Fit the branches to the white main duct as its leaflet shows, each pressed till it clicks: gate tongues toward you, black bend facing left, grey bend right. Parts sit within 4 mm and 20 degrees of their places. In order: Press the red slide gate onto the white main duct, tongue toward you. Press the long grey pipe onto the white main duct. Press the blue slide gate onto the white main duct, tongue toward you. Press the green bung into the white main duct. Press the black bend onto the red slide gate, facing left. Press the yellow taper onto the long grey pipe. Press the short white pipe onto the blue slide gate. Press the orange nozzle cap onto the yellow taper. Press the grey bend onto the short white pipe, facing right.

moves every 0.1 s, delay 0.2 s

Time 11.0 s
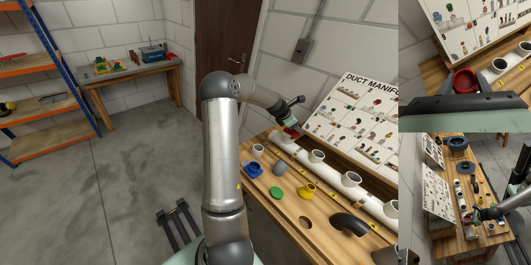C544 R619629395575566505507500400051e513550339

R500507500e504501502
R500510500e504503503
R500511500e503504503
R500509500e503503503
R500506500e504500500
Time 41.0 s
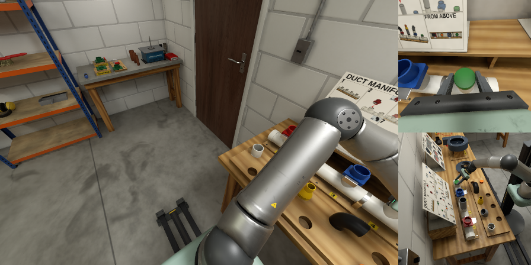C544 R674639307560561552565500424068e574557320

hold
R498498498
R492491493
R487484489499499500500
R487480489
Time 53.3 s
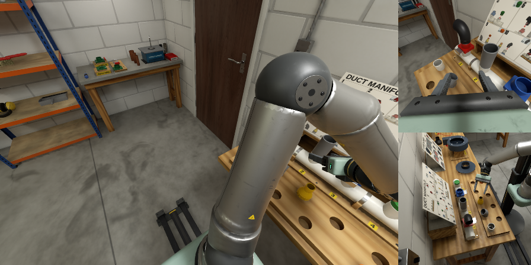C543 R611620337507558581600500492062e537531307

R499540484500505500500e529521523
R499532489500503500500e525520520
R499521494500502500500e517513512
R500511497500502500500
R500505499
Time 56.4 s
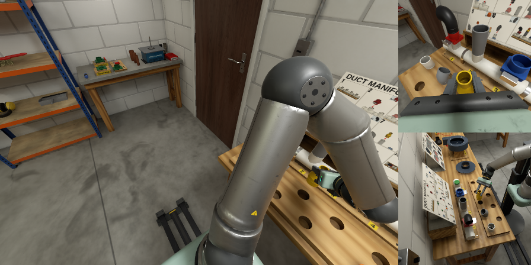C544 R615623338518557580597500477031e537531308

R517458524500503500500e485493488
R519461527501503499500e490498498
R521465531501503499500
R524474535500504500500
R525484536500504500500
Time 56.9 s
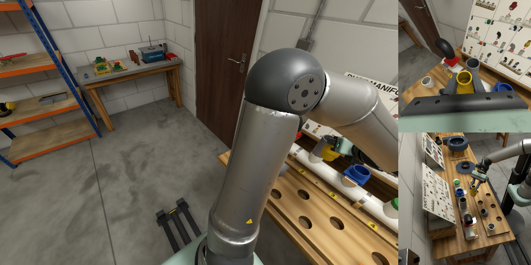C544 R625601353522557579596500473031e530529304

R523494533501504500500
R519501527501503499500
R512505517500502499500
R505507507
R501505501
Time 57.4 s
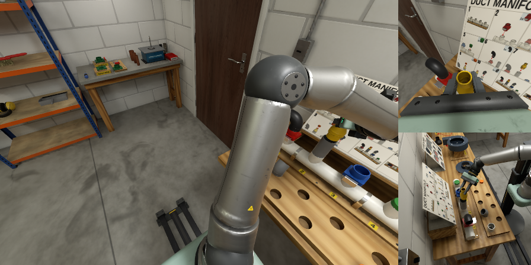C544 R636598369527558577594500467031e534535317

hold
R500501500
R500500500
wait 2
R500502500
R500505500
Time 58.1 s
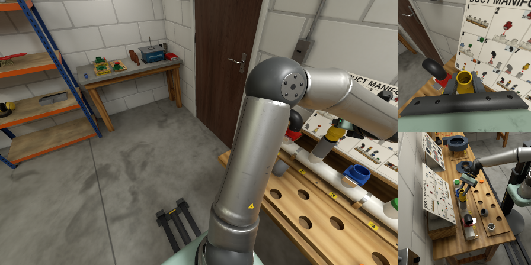C544 R636599369527557577594500467031e535536318

R500506500
R500505500
R500504500e500503505
R500504500
R500505500
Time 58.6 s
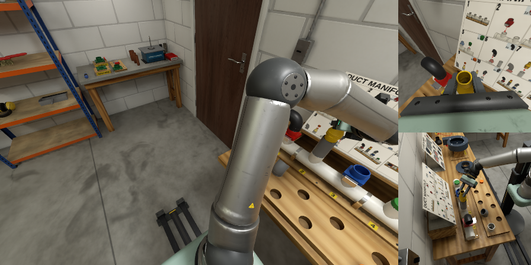C544 R636602369527557577594500467031e535537319

R500505499
R500508499
R500510500
R500511500
R500509500
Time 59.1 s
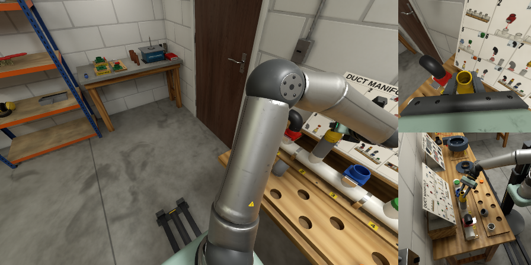C544 R636605369527557577594500467031e536538321

R500506500
R500504500
R500503500
hold
hold
R500500500500500500500
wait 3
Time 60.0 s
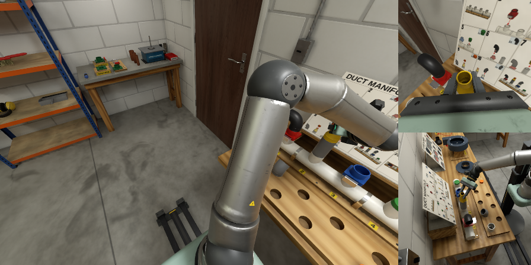C544 R636606369527557578594500467031e537538321

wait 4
R500500500500500500527
hold
hold
hold
R499500497
R495500487
R489500477
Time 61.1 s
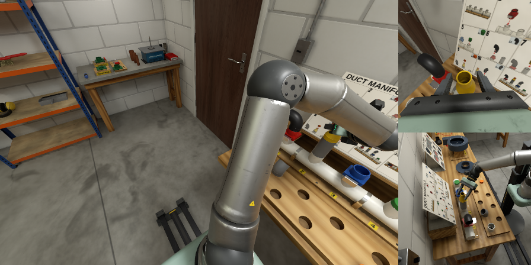C544 R636606369527557578594500467058e537538320

R481502474499499500500
R474506480499498500500
R466513495499496501500
R460520509499495501500e483494491
R457524517498494501500e483497497
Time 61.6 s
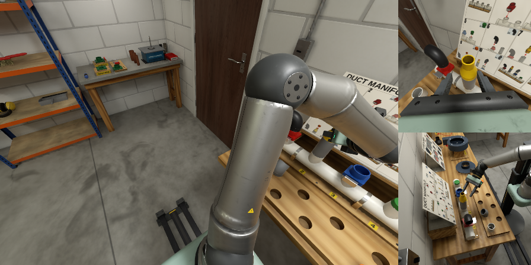C543 R626608359526557578595500469058e531531310

R456526520498494500505e486498499
R457528520499494500500e488500503
R457530520499494501505
R459532520499495501500
R460532519499495500505
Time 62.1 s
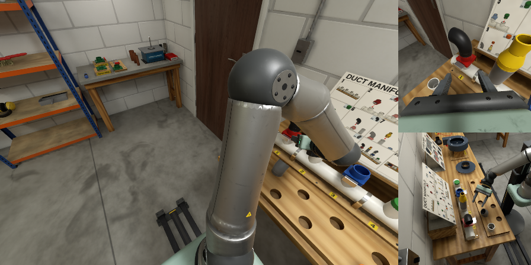C544 R600624369516560579598500481068e523531311

R461534518499494500500
R463533517499495500505
R468529515499496500500
R473523512499496501500e489513521
R483516508
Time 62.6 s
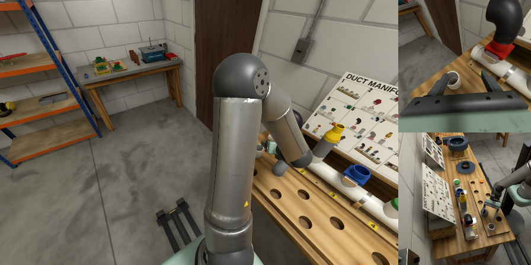C544 R580642379509561579599499489078e517537322

R490509505500498500500
R496504502
hold
hold
R500501500
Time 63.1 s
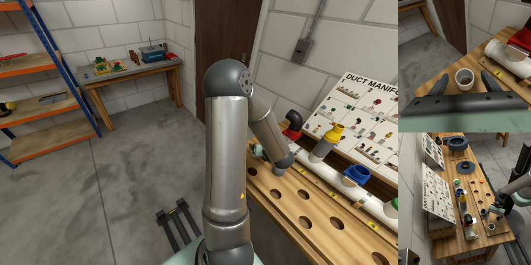C544 R574647382506561579600500493078e515540327

R500508504
R500516507
R500520509
R500520509
R500516507
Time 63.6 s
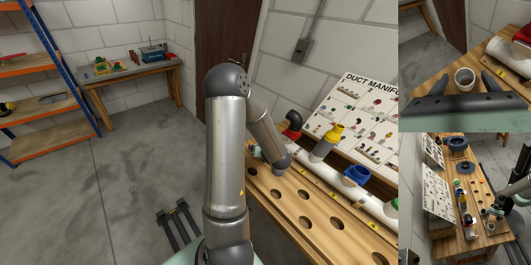C544 R574652384506562579600500493078e515545334

R500511504500500500486
R500505502
R500502501
hold
hold
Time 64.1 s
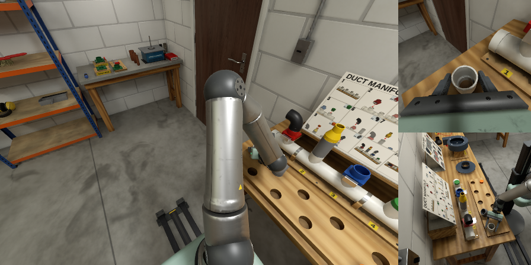C544 R574658387506561579600500493064e516550339

R501500500500500500460
R501500500500500500460
R500500500500500500490
R500500500500500500490
R500498500500500500490
R500489500
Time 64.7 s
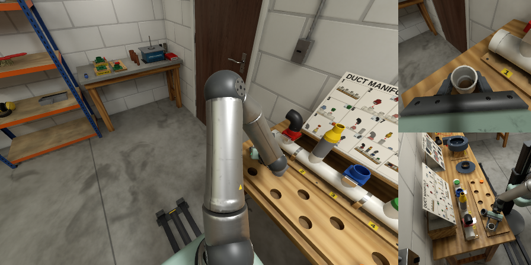C544 R574658387506561579600500493051e516550339

R501478499
R505466495500501500500
R511459490500502500500e498470460
R521460481500504500500e504473460
R530466474500505500500e511476462
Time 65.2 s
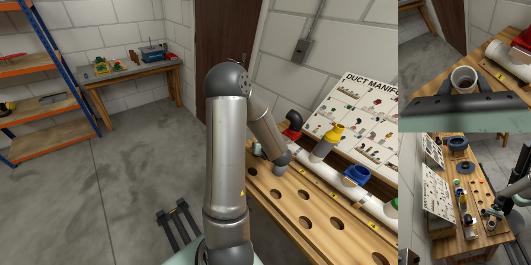C544 R577644384507561579600500491051e515539326

R535470469500506500500e513482467
R537473467500507500500
R539476468500507500500
R541478468500507500500
R543481470500506500500
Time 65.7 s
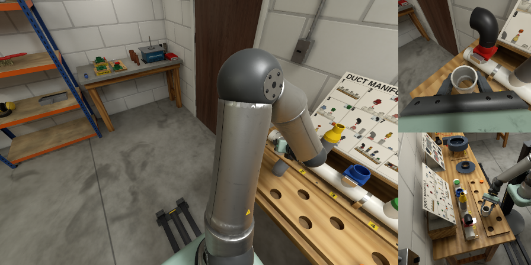C544 R596627368516561577598500479051e522530308

R545483472500506500500
R548485474499507500500e517507513
R549487476500507500500e520511519
R550491479500506500500
R552492480500506499500
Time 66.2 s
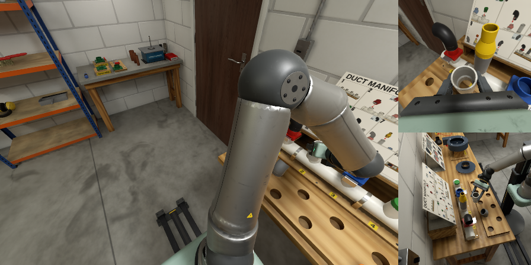C544 R624618351526562574594500467051e531532311

R552493480500507499500
R551494481500506500500
R545497483500505500500
R536501486500505499500e526516509
R522504491
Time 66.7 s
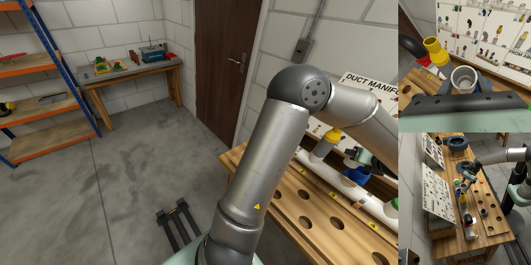C544 R651615341534562571590500457051e549540318

R511506496
R504504499501501500500
R501502500
hold
hold
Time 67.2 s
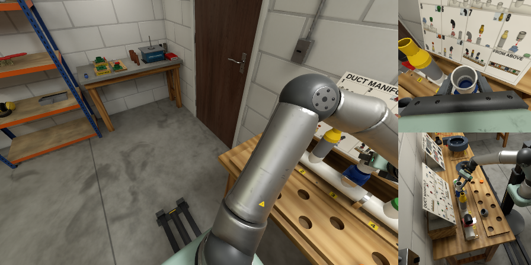C544 R655617339536561570589500455051e555544320

hold
R500502500
R500505501
R500506501
R500506500
R500505499
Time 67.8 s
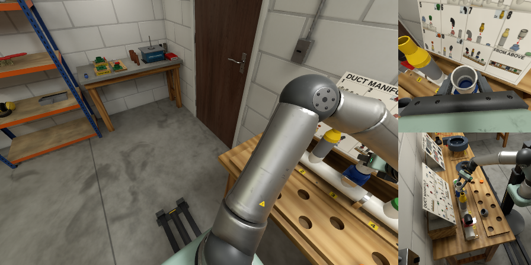C544 R655619339536561570589500455051e555545321

R500504500
R500504500
R500505499
R500508499
R500510500
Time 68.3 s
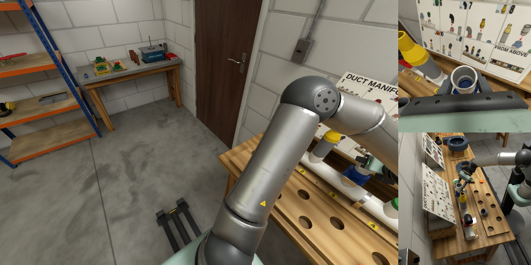C544 R655622339536561570589500455051e556546321

R500511500
R500509500
R499505500
R499503500
R499502500
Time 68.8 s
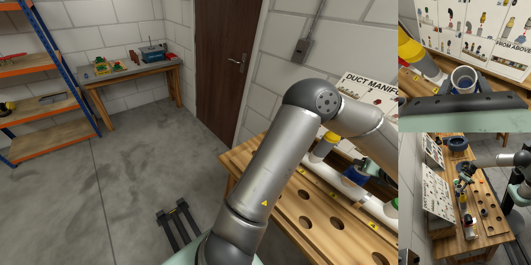C544 R656625339536561571589500455051e558547322

hold
hold
R500500500500500500500
hold
hold
hold
R500500500500500500527
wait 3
R498500496
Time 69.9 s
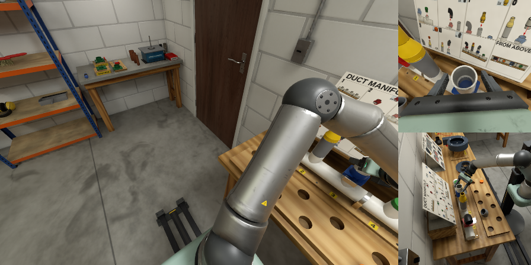C544 R655625339536561571589500455078e558547322

R492499485
R486499473
R482501463500502500500
R480506457500504500500e496490486
R479512454500505500500e500493488
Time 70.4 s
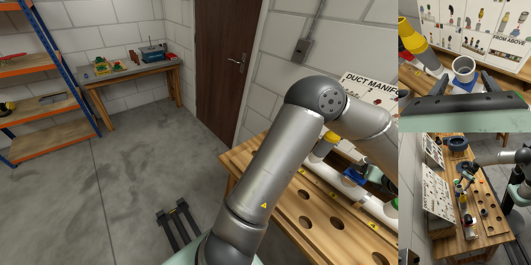C544 R650625328537561570589500453078e556543317

R480518454500507500500e504496489
R480520455501508500500e508498490
R480521454501508500497e512501490
R481521454501508500500e516504489
R481521454501508499497e520506488
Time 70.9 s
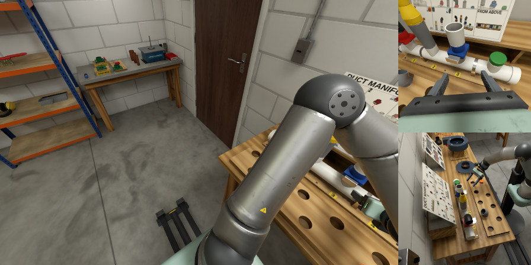C544 R638635300547560565581500441075e559541311

R480521455500508499500e524508487
R480522455500508500496e528511485
R481522455501508500500e531514482
R482520457501508499497e530516480
R484517463500506500500e527515480
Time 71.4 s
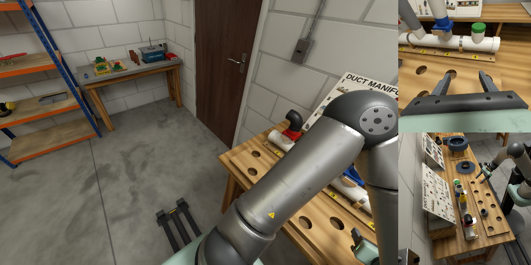C544 R627647275558558557570500429065e573546302

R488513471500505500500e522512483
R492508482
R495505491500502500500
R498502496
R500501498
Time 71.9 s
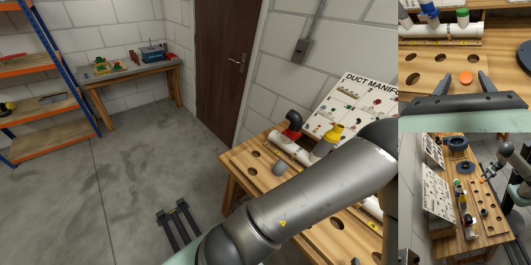C544 R622652264562557553565500424065e583552294

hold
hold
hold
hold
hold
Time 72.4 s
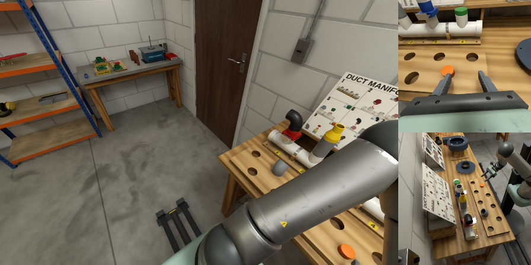C544 R622652264562557553565500424065e583552294

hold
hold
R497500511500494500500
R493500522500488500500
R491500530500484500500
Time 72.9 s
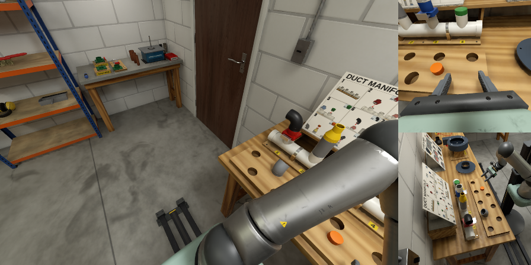C544 R621652267559557557570500428065e583552294

R489500535500482500500
R489500533500483500500
R491500527500485500500e496501511
R494500517500490500500e498502509
R497500510500495500500
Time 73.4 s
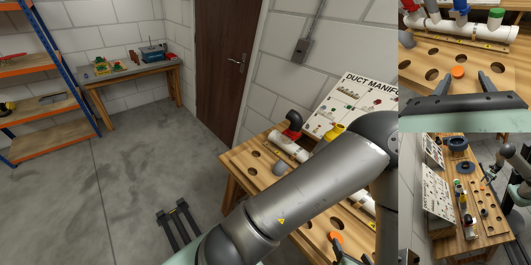C544 R616652283540558571588499452065e580551300

R498499505501497500500
hold
R500500500
hold
hold
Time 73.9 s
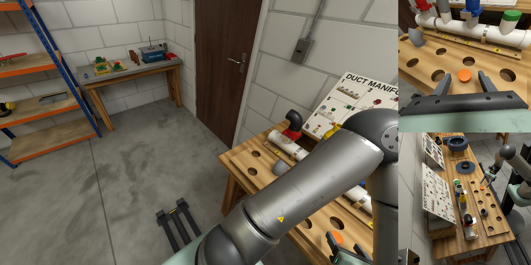C544 R615652285537557573589500455065e580551301

R503510507
R506519513
R506519512
R504513508500500500486
R502508505
hold
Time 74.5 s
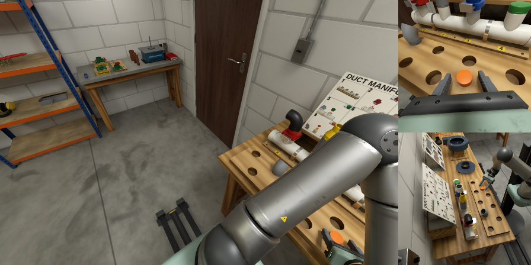C544 R617660290537557573589500455051e584557304

hold
R500500500500500500460
R500500500500500500460
R500500500500500500490
R500500500500500500490
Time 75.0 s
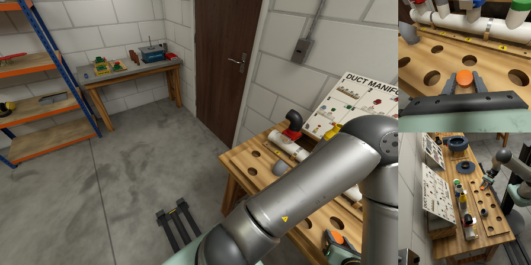C544 R617660290537557573589500455038e584557304

R500500500500500500490
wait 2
R500489500
R500476501
R501464505e466471503
R503457511e456466504
R504454520500499500500
R506456527500498500500
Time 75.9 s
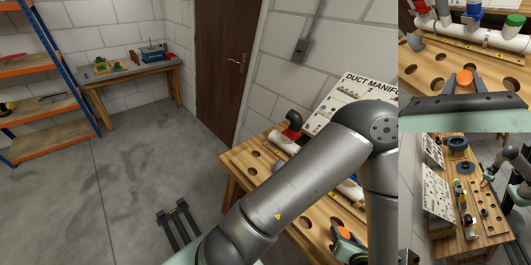C544 R618645293537557573589500455038e570545305

R508460535500498500500
R509463539500498500500
R510464541e458485495
R510465541500498500500
R510466542501498499500
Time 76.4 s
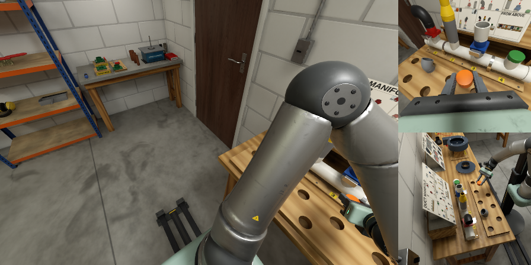C544 R623622314534558574591500458038e543531303

R510466542501498499500
R510466542500498500500e482496500
R510467543500498500500e486500506
R510470544500498500500e491502510
R510472546501498500500e496505515
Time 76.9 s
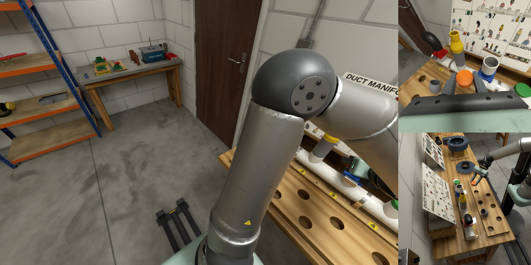C544 R628605335531558575592500462038e531528302

R511478548501498499500
R511484549500498499500
R510491544500498500500
R509497536501498500500
R506502522
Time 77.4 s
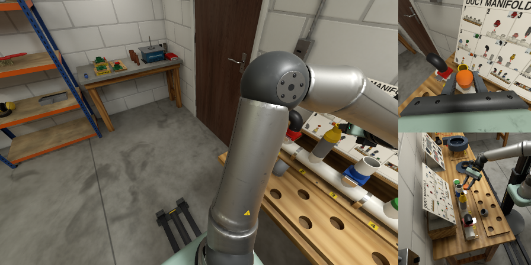C544 R634594361528558577594500466038e531533313

R502506510
R500505503
hold
hold
hold
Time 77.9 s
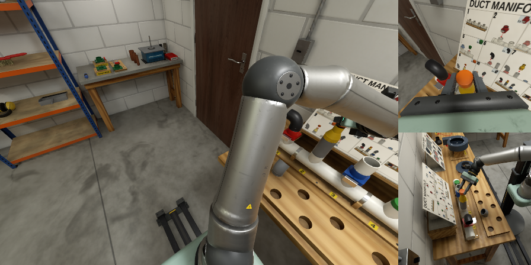C544 R635596367527557577594500467038e533535317

R501503500
R501505500
R500506500
R500506500
R500505500
R500504500
